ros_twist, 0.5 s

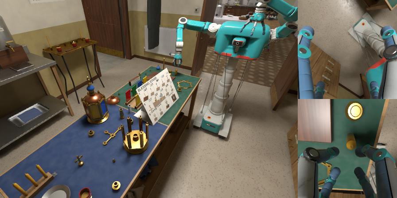R 334 -510 939, 0 -1 -100, -76 65 -1, 40, tips 0 -27 123, 26 0 123, 0 26 123, -27 0 123. L 413 67 1359, 0 0 -100, 0 -100 0, 126, tips 0 73 123, 73 0 123, 0 -73 123, -73 0 123. Base. Camera 1827 37 1645, -68 -42 -60, -52 86 -1

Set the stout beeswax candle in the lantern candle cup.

right_twist: {linear: {x: -0.016, y: -0.014, z: -0.032}, angular: {x: 0.00, y: 0.00, z: 0.00}}
right_gripper: {position: 0.040}
right_thumb: {thumb_x: 0.000, thumb_y: 0.000, thumb_z: 0.000}
right_index: {index_x: 0.000, index_y: 0.000, index_z: 0.000}
right_middle: {middle_x: 0.000, middle_y: 0.000, middle_z: 0.000}
right_ring: {ring_x: 0.000, ring_y: 0.000, ring_z: 0.000}
left_twist: {linear: {x: 0.000, y: 0.000, z: 0.000}, angular: {x: 0.00, y: 0.00, z: 0.00}}
left_gripper: {position: 0.126}
left_thumb: {thumb_x: 0.000, thumb_y: 0.000, thumb_z: 0.000}
left_index: {index_x: 0.000, index_y: 0.000, index_z: 0.000}
left_middle: {middle_x: 0.000, middle_y: 0.000, middle_z: 0.000}
left_ring: {ring_x: 0.000, ring_y: 0.000, ring_z: 0.000}
cmd_vel: {linear: {x: 0.000, y: 0.000}, angular: {z: 0.000}}
